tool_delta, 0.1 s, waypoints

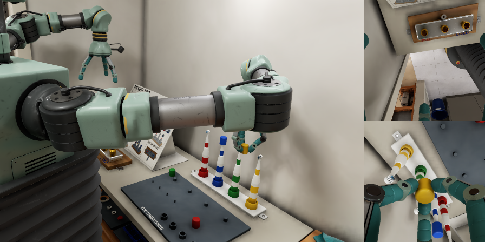R 220 361 801, 0 100 0, -92 0 40, 19, tips 0 -17 146, 15 9 145, -15 9 146. L -331 255 1212, 0 100 0, 85 0 -52, 142, tips 0 82 147, 71 -41 147, -71 -41 147. Base. Camera 593, 2 34 94, 100 -7 0

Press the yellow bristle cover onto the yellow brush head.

R473452497500500500485t500509496i488493494m512493494 L501500500500500500500 B500500500
